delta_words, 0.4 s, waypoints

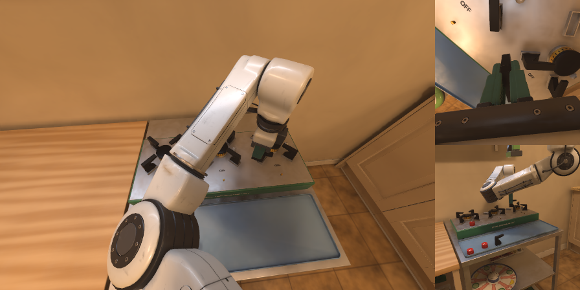R 127 375 247, 1 100 0, 43 0 90, 14. Base. Head 10 54. Camera 1328, 0 81 59, 100 0 0

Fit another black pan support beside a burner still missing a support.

R right 24 down 11 away 111 cw 12 close 14 B500500500
